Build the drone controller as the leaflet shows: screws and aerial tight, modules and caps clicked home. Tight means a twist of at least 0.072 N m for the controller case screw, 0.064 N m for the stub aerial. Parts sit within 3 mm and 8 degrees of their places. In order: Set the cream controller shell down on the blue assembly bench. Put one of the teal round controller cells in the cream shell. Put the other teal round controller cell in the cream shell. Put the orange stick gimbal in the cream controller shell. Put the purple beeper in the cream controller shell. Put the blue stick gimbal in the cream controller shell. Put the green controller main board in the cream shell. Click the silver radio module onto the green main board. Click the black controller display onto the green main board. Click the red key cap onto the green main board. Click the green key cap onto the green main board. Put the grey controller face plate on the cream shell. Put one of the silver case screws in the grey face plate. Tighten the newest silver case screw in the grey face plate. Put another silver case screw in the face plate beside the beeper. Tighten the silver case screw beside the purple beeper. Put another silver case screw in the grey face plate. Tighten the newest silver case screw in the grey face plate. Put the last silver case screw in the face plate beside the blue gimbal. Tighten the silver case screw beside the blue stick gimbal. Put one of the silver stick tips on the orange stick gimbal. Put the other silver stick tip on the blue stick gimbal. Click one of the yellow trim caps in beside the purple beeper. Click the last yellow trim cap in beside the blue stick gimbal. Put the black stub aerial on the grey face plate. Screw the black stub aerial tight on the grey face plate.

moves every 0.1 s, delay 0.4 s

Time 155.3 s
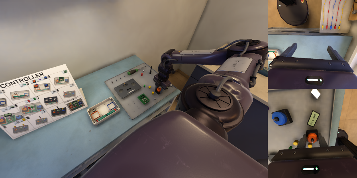C551 R544658371500600500560501420039e589552324 L397607231500600500415500447110e393526158 E454552

hold
hold
hold
hold
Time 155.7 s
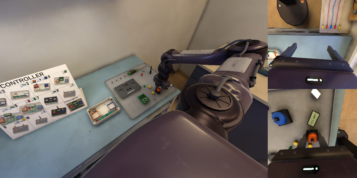C551 R544658371500600500560500420039e589552324 L397607231500600500415500447110e393526158 E454552

hold
R500497499
R501488499
R498479497
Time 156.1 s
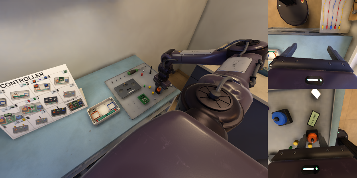C551 R544658371500600500560500420039e589552324 L397607231500600500415500447110e393526158 E454552

R483477491
R467481484
R453489478
R444496475
